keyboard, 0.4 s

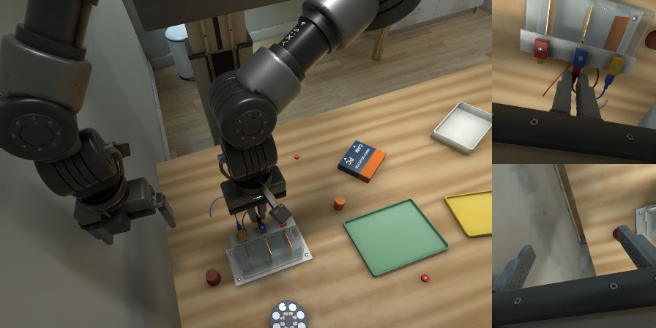R -249 482 232, 0 100 0, 97 0 24, 110. L -31 544 283, 0 100 -1, -95 -1 -32, 8. Base. Camera 637, -8 79 61, 99 10 0

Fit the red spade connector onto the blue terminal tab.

L> d1 r1 s3 z16
